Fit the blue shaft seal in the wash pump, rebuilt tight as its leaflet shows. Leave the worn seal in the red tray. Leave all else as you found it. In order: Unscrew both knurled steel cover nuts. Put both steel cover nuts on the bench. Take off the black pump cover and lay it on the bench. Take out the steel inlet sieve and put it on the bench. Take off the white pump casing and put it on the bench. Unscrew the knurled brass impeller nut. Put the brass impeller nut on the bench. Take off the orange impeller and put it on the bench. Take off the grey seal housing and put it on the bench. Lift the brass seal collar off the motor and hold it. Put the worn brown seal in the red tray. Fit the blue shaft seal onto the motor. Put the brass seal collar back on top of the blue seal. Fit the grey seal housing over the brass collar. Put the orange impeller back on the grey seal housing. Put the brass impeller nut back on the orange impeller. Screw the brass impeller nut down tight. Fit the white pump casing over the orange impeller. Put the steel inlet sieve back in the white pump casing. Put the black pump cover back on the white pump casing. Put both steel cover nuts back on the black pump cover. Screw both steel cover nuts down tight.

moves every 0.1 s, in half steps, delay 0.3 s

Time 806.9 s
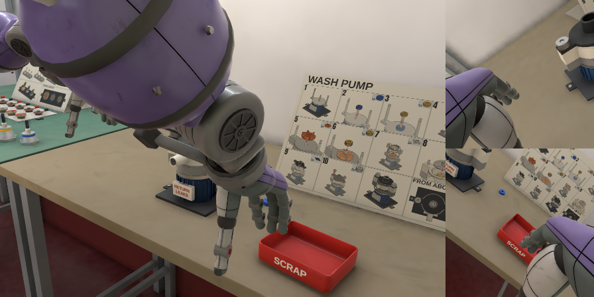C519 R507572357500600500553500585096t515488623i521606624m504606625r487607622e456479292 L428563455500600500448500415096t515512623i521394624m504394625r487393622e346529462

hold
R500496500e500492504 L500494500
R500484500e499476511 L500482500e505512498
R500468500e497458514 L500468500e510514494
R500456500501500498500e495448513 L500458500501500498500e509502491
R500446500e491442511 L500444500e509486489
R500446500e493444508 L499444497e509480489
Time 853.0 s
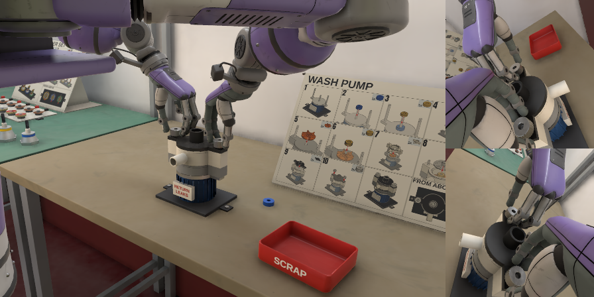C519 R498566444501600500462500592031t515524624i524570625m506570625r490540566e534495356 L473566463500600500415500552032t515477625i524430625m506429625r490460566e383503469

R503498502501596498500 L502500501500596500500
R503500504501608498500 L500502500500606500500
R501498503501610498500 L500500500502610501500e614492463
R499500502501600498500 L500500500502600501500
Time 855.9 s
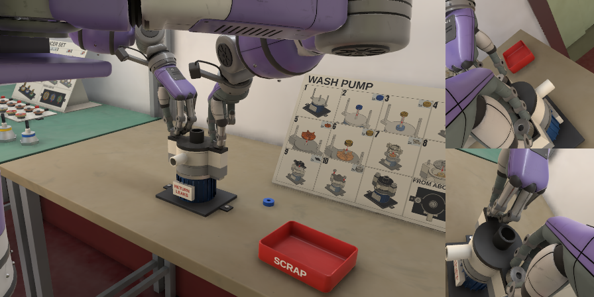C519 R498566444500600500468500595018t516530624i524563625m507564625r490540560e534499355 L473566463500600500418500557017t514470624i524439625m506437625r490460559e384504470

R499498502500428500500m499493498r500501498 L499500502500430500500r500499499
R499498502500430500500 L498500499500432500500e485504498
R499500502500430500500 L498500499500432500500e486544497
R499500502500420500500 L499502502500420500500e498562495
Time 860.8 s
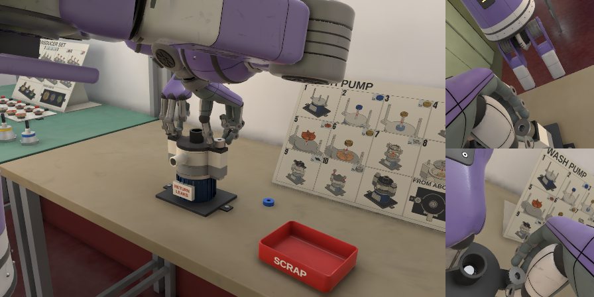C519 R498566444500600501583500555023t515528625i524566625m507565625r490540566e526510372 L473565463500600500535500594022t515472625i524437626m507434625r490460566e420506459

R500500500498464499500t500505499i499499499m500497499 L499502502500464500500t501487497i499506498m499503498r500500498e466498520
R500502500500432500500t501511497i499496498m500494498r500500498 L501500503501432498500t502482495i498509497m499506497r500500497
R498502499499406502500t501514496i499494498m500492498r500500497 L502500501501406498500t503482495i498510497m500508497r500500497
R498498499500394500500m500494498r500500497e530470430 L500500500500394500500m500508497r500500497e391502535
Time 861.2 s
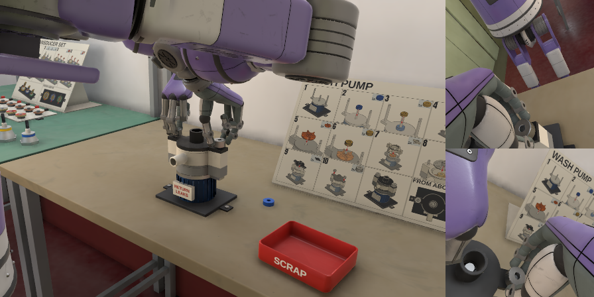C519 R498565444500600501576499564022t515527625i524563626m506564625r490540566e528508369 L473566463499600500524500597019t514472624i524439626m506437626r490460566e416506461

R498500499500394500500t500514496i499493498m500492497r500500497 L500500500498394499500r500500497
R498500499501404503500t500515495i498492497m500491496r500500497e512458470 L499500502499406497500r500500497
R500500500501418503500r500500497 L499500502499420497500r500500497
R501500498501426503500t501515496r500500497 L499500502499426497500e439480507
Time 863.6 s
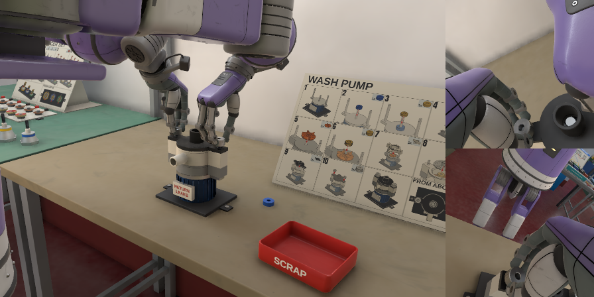C519 R498565444499600500421500439018t515530624i524563625m506562625r489543556e511505392 L473565463501600500471500404018t515471624i524440626m506437625r490457555e396509467

R500490500 L500488500
R501494498
hold
hold
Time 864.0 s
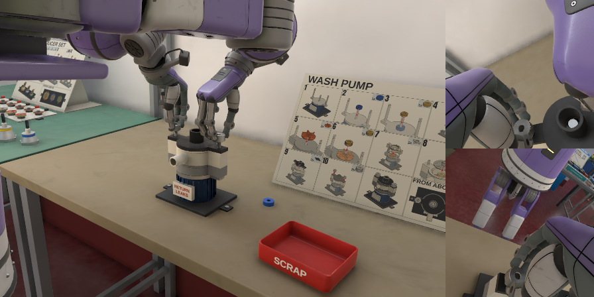C519 R498562444500600500421500439018t515530624i524563625m506562625r489543556e511503392 L473562463501600500471500404018t514471624i524440626m506437625r489457555e396507468

hold
R508500493500514500500 L481500496499512502500
R518500485500532500500 L458500493499526502500
R528500474500554500500t500512497m499493497 L431504489500542500500t502487497
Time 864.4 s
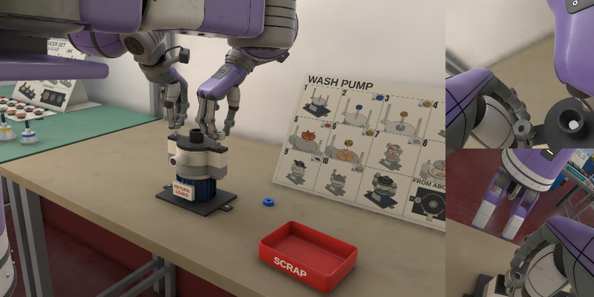C519 R498561444500600500421500439018t515530624i524563625m506562625r489543556e512503392 L473562463501600500471500404018t514471624i524440626m506437625r489457555e396507468

R534502468500566500500t500511497i499496499e565500417 L413510483500552500500
R537510463500574500500t500512497e565502404 L403520480500560500500t502485496m500506498
R536518465502576501500t500513496i499495499m500492497e556506400 L406530480500562500500t502483495i498509497
R533530470501578503500t500515495i499494498e544512401 L411548483500562500500m500507497
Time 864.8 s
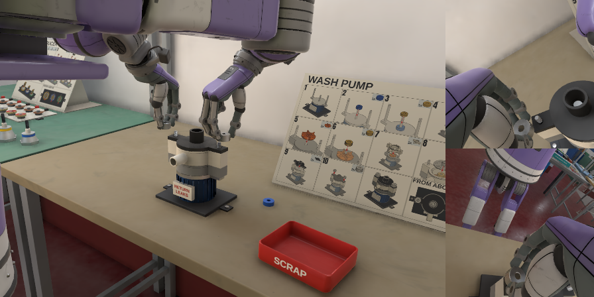C519 R504562440500600500405500470018t515530624i524563625m506562625r489543556e522503380 L460563461500600500446500416018t514471624i524440626m506437625r489457555e377506469

R528538474501578503500t500516495i499493498m500491496e535514409 L424562485498560499500
R521548479500576500500e526516416 L438578488497560501500
R518550485500576500500e520512424 L449588492499562502500
R513552489502576501500e512508433 L466594495500560500500
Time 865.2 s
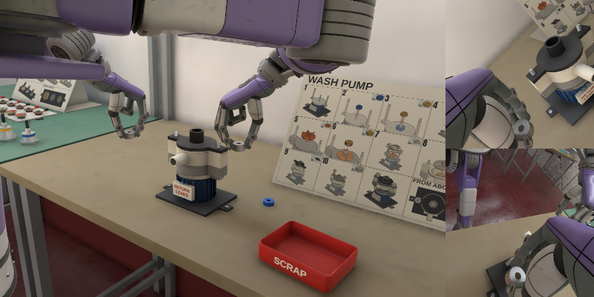C519 R510566434500600500402500518017t515530624i524563625m505562625r489543556e532505360 L444570457500600501418500443017t514471624i524440626m507437625r489457555e350505463

R510554490502578501500e509504443 L479596497498558499500
R508550493501572498500 L491574500498542499500
R506552494500570500500 L495558502500528500500
R504546497500566500500 L499536502500516500500
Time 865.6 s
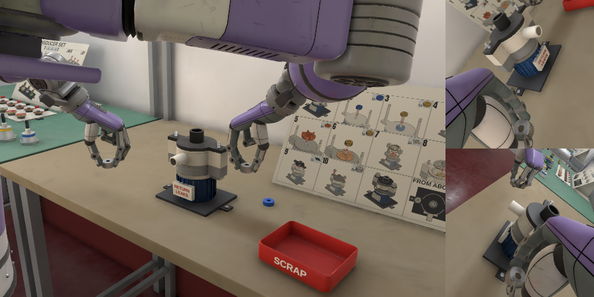C519 R513577431500600500427500568017t515530624i524563625m505562625r489543556e535507346 L434589455500600501401500484017t514471624i524440626m507437625r489457555e345506460

R500546496500564500500e496528482 L500524500t503485495i498508497m499506497
R499544497503562499500e489560475 L500514500t503486497m499506498
R501546498501564498500e485570478 Lt502488497i499507498m500505498
R503544499501562498500e483564490 L500502500
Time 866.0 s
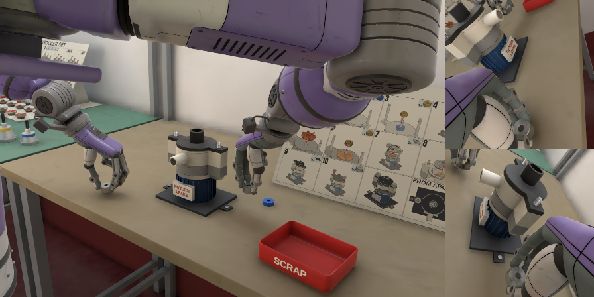C519 R514588430500600499469501595017t515530624i524563625m505562625r489543556e535509341 L434600455500600500400500504017t514471624i524440626m507437625r489457555e350508463

R503534502501544498500
R503528502501528498500
R501524503t499513496i499494498
R500522500t499510497i499496499m500493497
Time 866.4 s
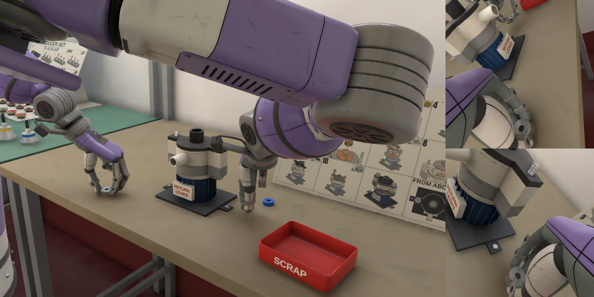C519 R514597429499600499512501599017t515530624i524563625m505562625r489543556e532521339 L433601455500600500400500504018t515471624i524440626m507437625r489457555e350509463

hold
hold
hold
Rt500509498i500497499m500495498 Lt501490497i498506498m499504498
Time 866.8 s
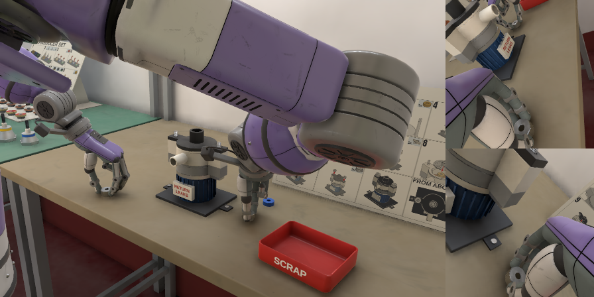C519 R514601429500600500520500598018t515530624i524563625m505562625r489543556e531524339 L433601455500600500400500503018t515471624i524440626m507437625r489457555e350509462

Rt500504499i500499500m500498499 Lt500496499i499502499m500502499
Rt500499500i500501500m500501500 Lt500501500i500499500m501500500
Rt500499500m500501500 Lt500501500m501499500
Rt500498500i500502500m500502500 Lt500501500i500498500m500498500
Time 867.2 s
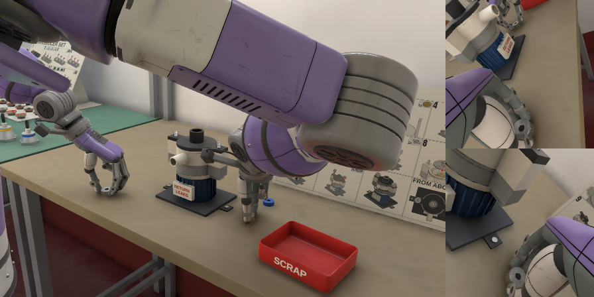C519 R514601430500600500519500598018t515529624i524563625m505562625r489543556e531524339 L433601455500600500400500503018t515472624i524439626m506437625r489457555e350509462

Rt500498500i500503500m500502500 Lt500502500i500498500m500498500
Rt500496500i500505500m500505500 Lt500504500i500495500m500496500r500500501
Rt500495500i500506500m500507500r500498505 Lt500509500i500488500m500490500r500502505
Rm501506500r501497506 Lt500510500i500486500m499488500r500501505
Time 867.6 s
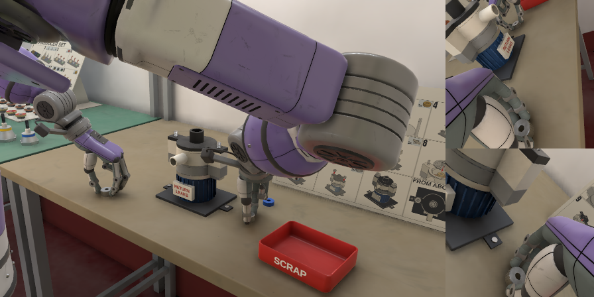C519 R514601429500600500519500598022t515527624i524565625m505564625r489543556e531524339 L433601455500600500400500503022t515473624i524438626m507435625r489457555e350509463

Rr501498507 Lm499492501r501501505
Rr500499505 Lr501501505
Rr500500504 Lt501501500m500499500r500501505
Lr500501504
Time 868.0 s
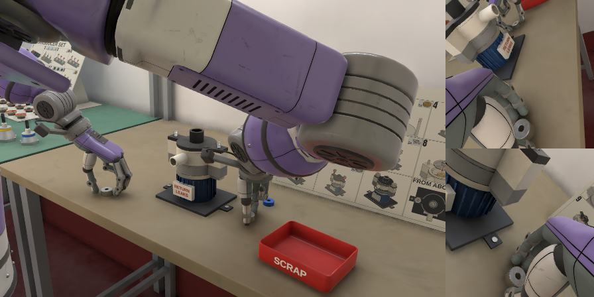C519 R514601429500600500519500598034t515522624i524571625m506571625r490540561e531524339 L433601455500600500400500503044t514483624i524424626m507424625r489458560e350509462

R500488500 L500484500
R500474500 L500466500500498500500
R500448500 L504440500500494500500e481470496
R499430497 L507422499500488500500e476468494
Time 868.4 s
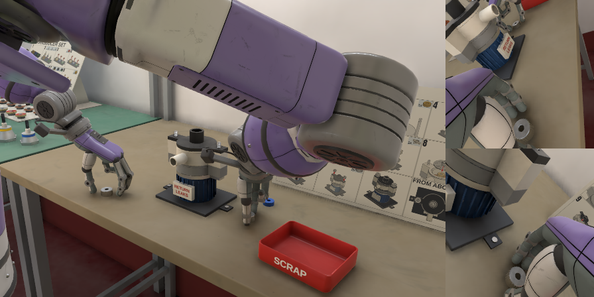C519 R514601429500600500519500598035t515522624i524572625m506572625r490540566e531524339 L433601455500600500400500503048t515485624i524422626m506422625r490460566e350508462

R500414500 L516406500500482500500e481468494
R500416500 L526406499500480500500e492472498
R500428500 L544406499500480500500
R500448500 L557414497500480500500
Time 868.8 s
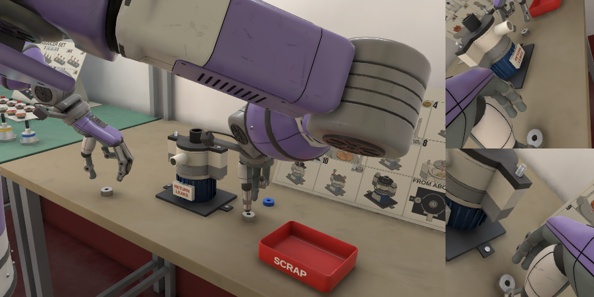C519 R514589429500600500520500598035t515522624i524572625m506572625r490540566e533517337 L435587455500600500400500497048t515485624i524422626m506422625r490460566e345502461

R500472500 L573424497499480502500
L583436498500480500500
L595450498500478500500e600480531
L598464497500478500500
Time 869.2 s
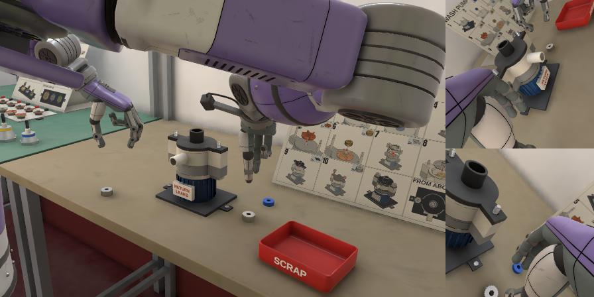C519 R514575429500600500519500598035t515522624i524572625m506572625r490540566e535512336 L444568455500600500402500482048t515485624i524422626m506422625r490460566e352497464

L603474496502480501500
R500500500 L605484497503480499500
L599494496501482498500
L584506497501484498500e590504495
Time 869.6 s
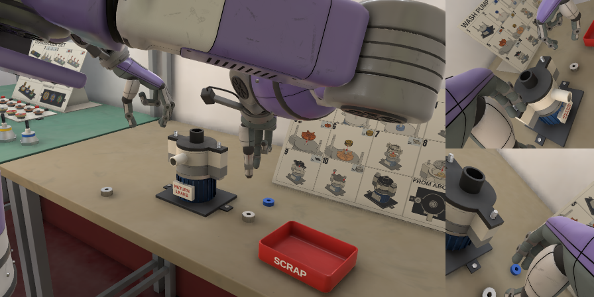C519 R514575429500600500519500598035t515522624i524572625m506572625r490540566e535512336 L464558455500600500406500467048t515485624i524422626m506422625r490460566e374494470

L554524498501488498500
L525540500
L506542501500498500500
L499536502
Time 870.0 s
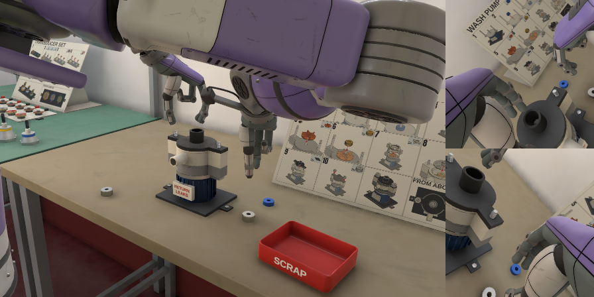C519 R514575429500600500519500598035t515522624i524572625m506572625r490540566e535512336 L484558454500600500411500455048t515485624i524422626m506422625r490460566e393495469

L500522500
L500510500
hold
hold
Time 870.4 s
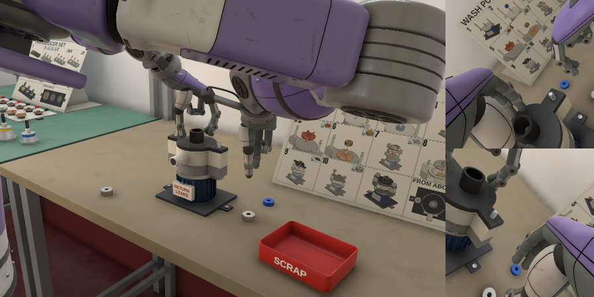C519 R514575429500600500519500598035t515522624i524572625m506572625r490540566e535512336 L485566454499600500412499453048t515485624i524422626m506422625r490460566e395500469

Lt500498500i499503500m500501500
Lt500495500i499506500m500505500
Li500506500
Lt500495500i500506500m500505500
Lt500496500i500506500m500505500
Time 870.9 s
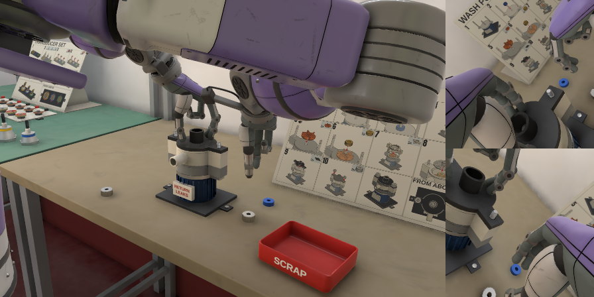C519 R514575429500600500519500598035t515522624i524572625m506572625r490540566e535512336 L486566454500600500412500453046t515484624i524424626m506423625r490460566e395500469

Lt500496500i500507500m500505500
Lt500496500i500507500m500505500
Lt500496500i500502499m500505500
Lt499500500m500505500
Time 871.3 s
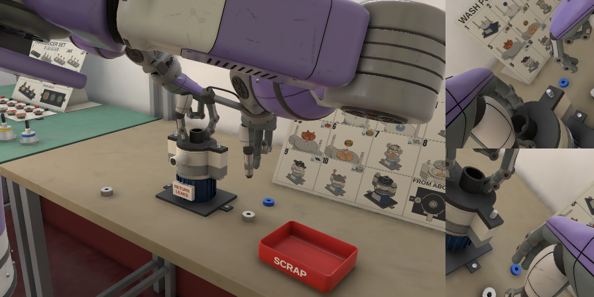C519 R514575429500600500519500598035t515522624i524572625m506572625r490540566e535512336 L486566454500600500412500453032t515478624i524432626m506430625r490460566e395500469

Lm500502500
Lt500495499i499506499m500501499
Lt501490498i499508499m500503498r500500497
Lt501492498i499506499
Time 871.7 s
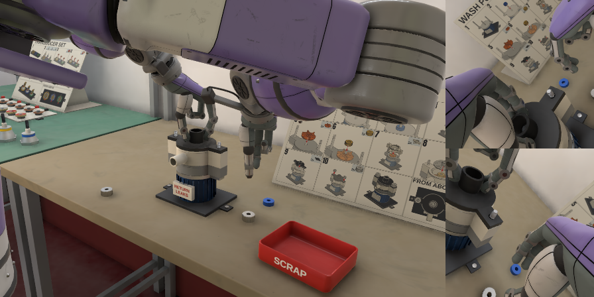C519 R514575429500600500519500598035t515522624i524572625m506572625r490540566e535512336 L486566454500600500412500453027t515476625i524434625m506434626r490460566e395500469

L498488499t501491498i499506499r500500497
L498474499i499507498r500500497
L500466500t501491498i499508498m500504499
L498470499t501490498r500500497
L500480500r500499497
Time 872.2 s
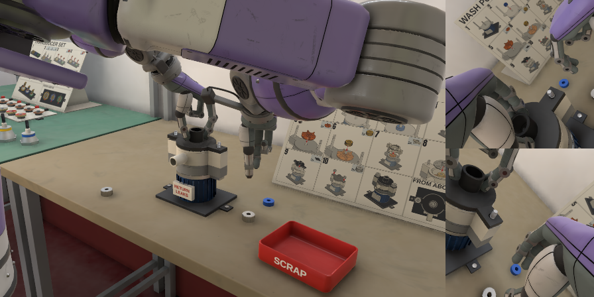C519 R514575429500600500519500598035t515522624i524572625m506572625r490540566e535512336 L486564454500600500412500453026t515475624i524434626m506434625r490460562e394499469

L500490500t500488498i499508498m500505499
Lr500499498
Lt501488497m500504498r500499498
R500498500t500501500i500499500m500499500 L499498502t502488497
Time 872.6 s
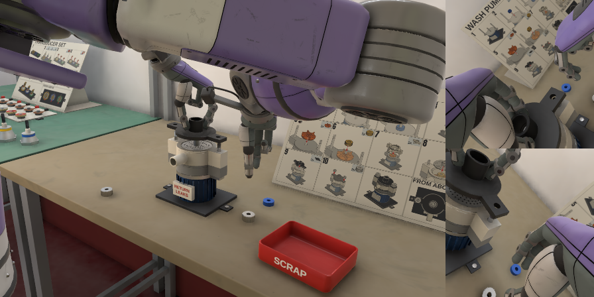C519 R514575429500600500519500598035t515522624i524572625m506572625r490540566e535512336 L485560454500600500412500453025t515475624i524435626m506435625r490459558e394497469

R496482503t500505500i500495500m500496500 L493492512500502500500
R492458507m500496500 L484484528500506500500r500499499e473482503
R473442524t500502500i500499500m500499500 L471484552500512500500e453480506
R451438543t501507498i499497499m500497499r500500499 L459490573500518500500e437484506
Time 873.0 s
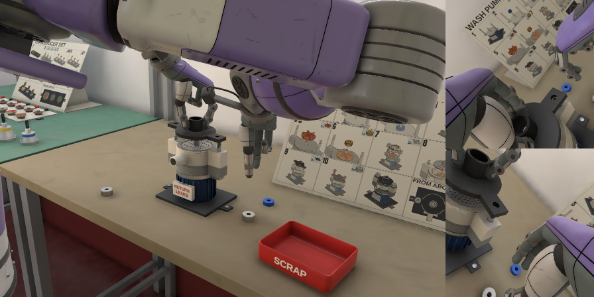C519 R514574430500600500519500598032t515524624i524570625m506570625r490540566e535512336 L485559455500600500411500454025t515475624i524435626m506435625r490458557e393496469

R429452561t501500500i500499500m500499500r500500501e494490584 L452502586500520500500e432494503
R420466570t501505499i500497499m500497499r500500499e485496597 L451504592501520498500e436496499
R417488571t501510498i499495499m500495499r500500497e474506600 L451518587498520499500
R418502569t499498501i500501501m500500501r500500501e468514599 L453534584500520500500
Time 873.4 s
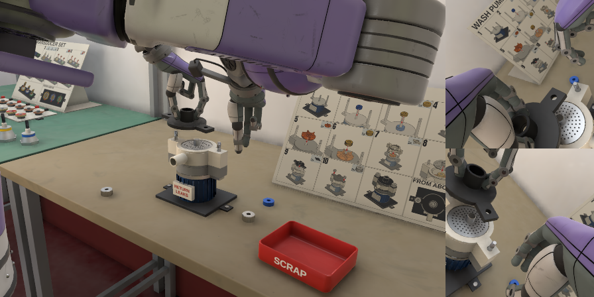C519 R505562438500600500519500598022t515529623i523566625m506567625r490540566e535509346 L477557469500600501407500464025t515475624i524435626m506435625r490457556e381493470

R436520553r500500502e470520575 L458552575500520500500
R456536537r500500502e474526547 L460568567500520500500
R479540518i500501500e484524521 L470578554503520499500
R493538505t500499500e491520504 L477590542503520499500
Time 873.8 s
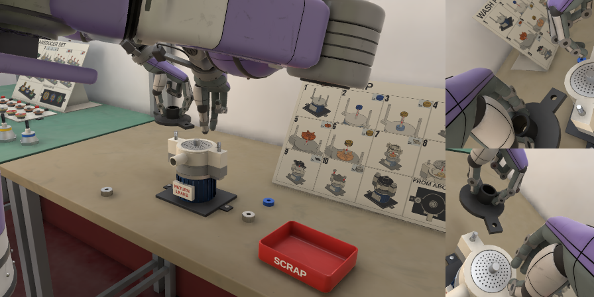C519 R488562451500600499520501598021t515530624i524566626m506566625r490540566e528511366 L467564486500600500402500478025t515475624i524435626m506435625r490457556e373496470

R500526500 L485596526500520500500
L490596517500520500500t503488497
L493584508502518501500
L498566503503512499500
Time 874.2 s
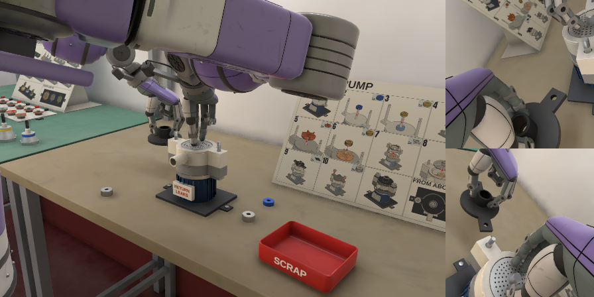C519 R485569454500600500520500598024t515527624i524567626m506566625r490540566e526515369 L462582496500600500400500493025t515475624i524435626m506435625r490457556e374508469

L500544500503506499500
L500528500
L502514501
L500506500
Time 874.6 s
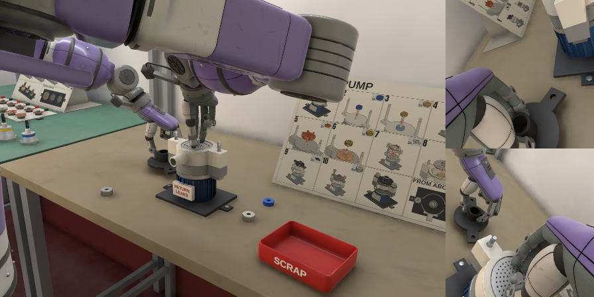C519 R485569454500600500519500598025t515527624i524567625m506566625r490540566e526515369 L461597497500600500400500502025t516475624i524434626m506435625r490457556e379518466

hold
hold
Rt500502500i500498500m500498500 Lt501490498i499507498
Rt500505500i500495500m500495500 Lt501496499i499503499m500501499
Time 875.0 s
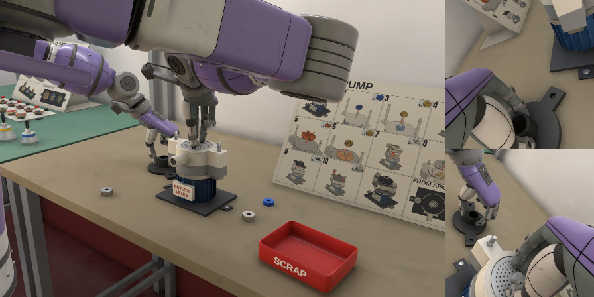C519 R485569454500600500519500598025t515527624i524567625m506566625r490540566e526515369 L461599497500600501400500502025t516475624i524434626m506435625r490457556e380520466

Rt500505500i500495500m500495500 Lt500501500i500499500m500499500
Rt500505500i500494500m500494500 Lt500501500i500499500
Rt500505500i500494500m500494500 Lt500501500i500498500m500498500
Rt500505500i500494500m500494500 Lt500502500i500498500m500497500
Rt500501500i500494500m500494500 Lt500504500i500495500m500495500
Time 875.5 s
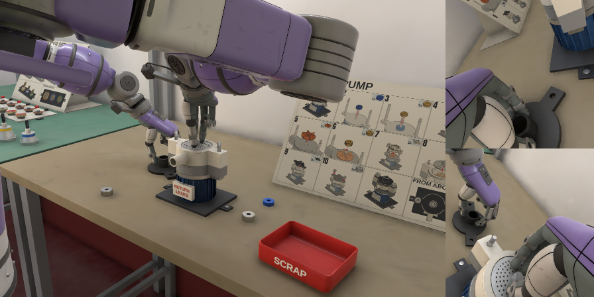C519 R485569454500600500519500598014t515532624i524561626m506561626r490540566e526515369 L461599497500600501400500502028t516477625i524433626m506434625r490457556e380520466

Rt500500499i500494499m500499499 Lt500509500i500489500m500490501r500502505
Rt500505498i500498499m500497498 Lt500513500i499485500m500486501r500503506
Rt501511497i499499499m500497498r500500497 Lt500516500i499484499m500484500r500502507
Rt501509498 Lt499510500r500501505
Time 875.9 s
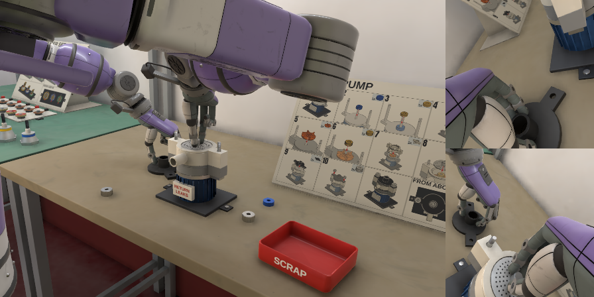C519 R485569454500600500519500598008t515532625i524554626m506556626r490540566e526515369 L461599497500600501400500502039t516481625i524427626m506427625r490458557e380520466

Rr500500497 Lr500500504
Rr500500497 Li500499500m500498500
Rr500500497
hold
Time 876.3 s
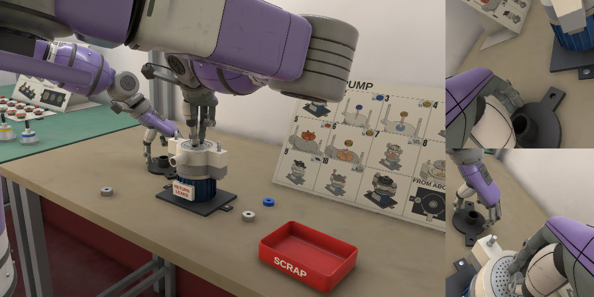C519 R485569454500600500519500598006t515534624i523555625m507557626r490540563e526515369 L461599497500600501400500502069t515495625i523411625m507412625r490460565e380520466

R500492500r500501498 L500490500
R500482500 L500476500
R500482500 L500454500e488468509
R500492500 L498438499e484458512
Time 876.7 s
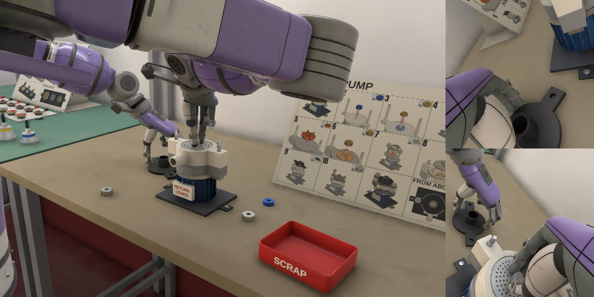C519 R485569454500600500519500598006t515535624i523555625m507557626r490541560e526515369 L461598497500600501400500502070t515496625i523411625m507411625r490460566e379519466

Rt500506498 L500424500e482454511
L500422500e482458508
L500434500e487466507
L500452500
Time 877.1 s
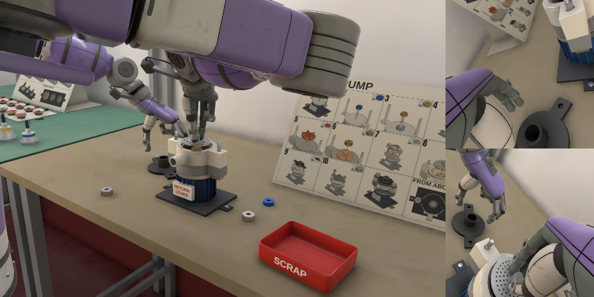C519 R485567454500600500519500598006t515535624i523555625m507557626r490541559e526514369 L461586497500600501400500502070t515496625i523411625m507411625r490460566e376511468

L500474500
L500490500
hold
hold
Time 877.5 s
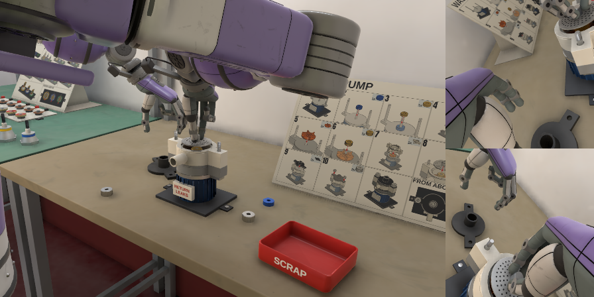C519 R485567454500600500519500598006t515534624i523555625m507557626r490541559e526514369 L461575497500600501400500502070t515496625i523411625m507411625r490460566e373506469

R505480487500498500500 L502480497500498500500t500502500i500498500m500498500
R513464473500494500500 L507462488500496500500t500507500i500492500m500492500
R527462444500492500500 L519448467500492500500t500512500i500487500m500487500
R536474415500490500500 L530448446499490502500t500514498i500487499m500486500
R544488401500488500500t499507498i500497499m499495498r500501499e536478390 L542456429500488500500i500492499
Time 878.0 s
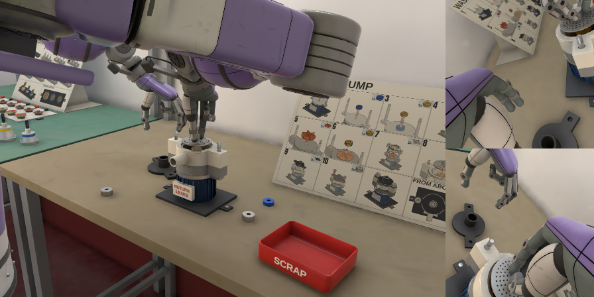C519 R486564452500600500518500598006t515534624i523555625m507557626r490541559e528512366 L461572496500600501400500501072t515497625i524410625m507410625r490460566e372503469

R545506399500488500500t499508498e527482382 L547470416500488500500e523466504
R540536408499488502500r500501498e514496389 L549484413500486500500e533472502
R532564422499488502500t500508498 L550488415498486499500e540482502
R526588441497488501500 L549498413497488501500
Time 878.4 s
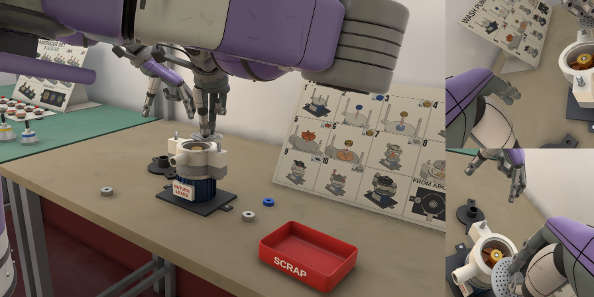C519 R494560435501600501511499599006t515535624i524554625m506557626r490542559e535508345 L468563484500600501400500493096t515512623i524394624m507394625r490460566e374496470

R519602458498488499500m500494497 L549502413498488499500
R511606476500488500500 L543516423500488500500
R506606485500488500500 L536530435500488500500
R502592492500490500500 L523546458500492500500
